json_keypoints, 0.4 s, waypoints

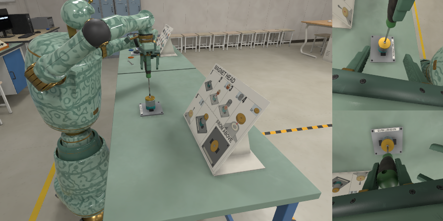R 472 24 237, 1 0 -100, -48 88 -1, 32. L 455 121 208, 10 -73 -68, -99 -14 1, 72. Base. Camera 739 -954 540, -16 86 -48, 99 17 -2
{"right": {"points": [470.9, 24.3, 357.2, 484.0, 1.0, 237.3, 459.2, 47.0, 237.0]}, "left": {"points": [443.3, 208.9, 288.9, 410.1, 114.8, 208.0, 500.8, 127.8, 207.5]}, "base": [0.0, 0.0, 0.000]}

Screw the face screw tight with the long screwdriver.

{"right": {"points": [472.9, 22.8, 357.3, 482.9, 20.5, 237.4, 463.4, 25.0, 237.3]}, "left": {"points": [443.3, 208.9, 288.9, 410.0, 114.8, 208.0, 500.7, 127.8, 207.5]}, "base": [0.0, 0.1, 0.000]}
